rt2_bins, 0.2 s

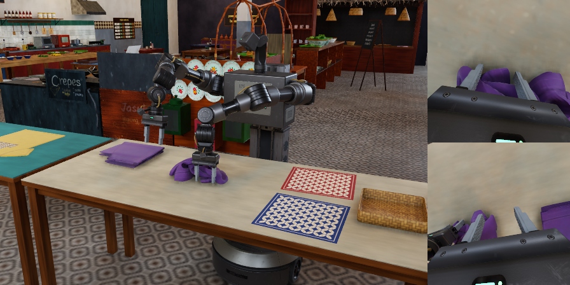R 683 -221 182, 17 1 -99, 8 -100 0, 65. L 609 6 19, 4 1 -100, 21 -98 0, 67. Base. Camera 1982 888 689, -82 -50 -29, -52 85 0

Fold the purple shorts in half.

0 128 128 128 128 128 128 104 126 128 125 129 128 128 107 128 128 128
